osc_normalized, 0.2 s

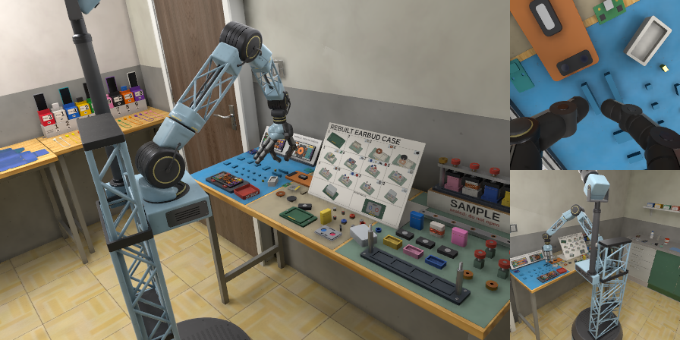R 671 313 91, -2 1 -100, -97 25 2, 13, tips 0 -19 176, 30 125 157, 0 17 178, -30 122 159. Camera -138 -1312 851, 34 85 -41, 90 -42 -12

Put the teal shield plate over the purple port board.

[0.320, -0.096, -0.042, 0.006, 0.005, 0.310, 0.84, 0.000, 0.000, 0.000, 0.000, 0.000, 0.000, 0.000, 0.000, 0.000, 0.000, 0.000, 0.000]
